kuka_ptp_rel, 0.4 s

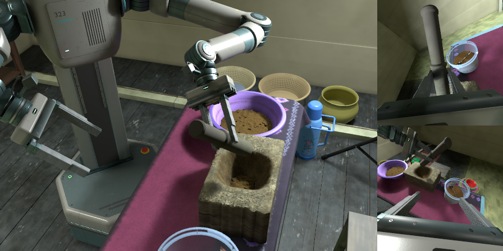R joints 59 32 -28 104 -101 89 -11, 680 -122 417, 32 66 -68, 90 -44 -1, 128. L joints 69 48 -69 117 -149 68 27, 751 207 359, 84 -16 -52, -44 -77 -47, 44. Torso joints 648. Camera 1399 -168 1036, -71 30 -64, 43 90 -5

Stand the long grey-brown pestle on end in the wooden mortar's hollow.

R: PTP_REL {A1 -0.01, A2 -0.02, A3 -0.01, A4 -0.12, A5 0.00, A6 -0.03, A7 -0.09}
L: PTP_REL {A1 -5.99, A2 3.96, A3 0.93, A4 4.41, A5 -10.09, A6 -7.43, A7 1.43}
L: GRIP(33.3)
